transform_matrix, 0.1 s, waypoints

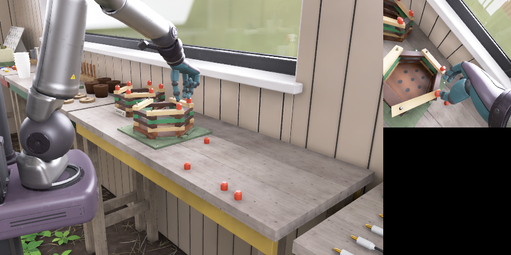R 477 262 144, 0 0 -100, 81 58 0, 32, tips 15 23 125, 24 70 126, 6 70 126, -10 40 66, -22 39 60. Base. Camera 91 -819 422, 34 88 -32, 93 -36 -1
matrix: -0.584 0.812 -0.001 0.477 0.812 0.584 0.003 0.262 0.003 0.001 -1.000 0.144; gripper: 0.032; thumb: 0.015 0.023 0.125; index: 0.024 0.070 0.126; middle: 0.006 0.070 0.126; ring: -0.010 0.040 0.066; little: -0.022 0.039 0.060
base: 0.000 0.000 0.000

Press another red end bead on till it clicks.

matrix: -0.585 0.811 0.025 0.479 0.811 0.584 0.029 0.263 0.009 0.037 -0.999 0.136; index: 0.023 0.070 0.126; little: -0.021 0.039 0.060
base: -0.001 0.000 0.000
